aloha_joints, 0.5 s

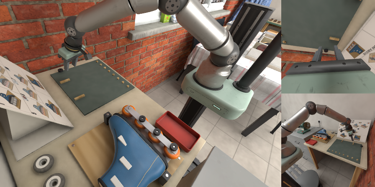R joints 30 55 -24 70 14 39 21, 541 -521 104, 12 -35 -93, 95 32 0, 39. Torso joints 524. Base. Camera 761 102 526, -59 -43 -69, -69 71 14
[0.520, 0.964, -0.421, 1.215, 0.241, 0.684, 0.373, 0.36, 0.524, 0.000, 0.000, 0.000]

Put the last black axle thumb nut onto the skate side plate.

[0.788, 1.182, -0.211, 0.831, 0.238, 0.672, -0.047, 0.36, 0.524, 0.000, 0.000, 0.000]
